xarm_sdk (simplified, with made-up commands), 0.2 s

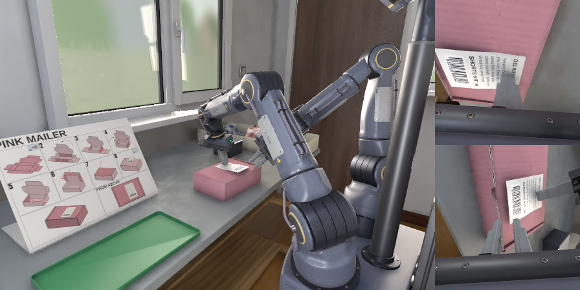R 425 -57 103, 67 4 -74, 74 4 68, 16. L 548 -29 85, -2 -35 -94, 100 6 -4, 0. Base. Camera -133 734 447, 66 -70 -28, -72 -69 1
right.set_servo_cartesian([425.1, -56.9, 103.4, 137.5, 0.0, 93.1])
right.set_gripper_position(124)
left.set_servo_cartesian([548.4, -29.4, 85.0, -177.3, 20.3, 94.3])
left.set_gripper_position(0)
base.move(0.0, 0.0, 0.0)

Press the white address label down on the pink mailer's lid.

right.set_servo_cartesian([414.1, -117.3, 119.2, 144.6, 0.0, 93.2])
right.set_gripper_position(433)
left.set_servo_cartesian([548.0, -29.1, 77.7, -176.9, 19.8, 94.4])
left.set_gripper_position(3)
base.move(0.1, 0.0, 0.0)
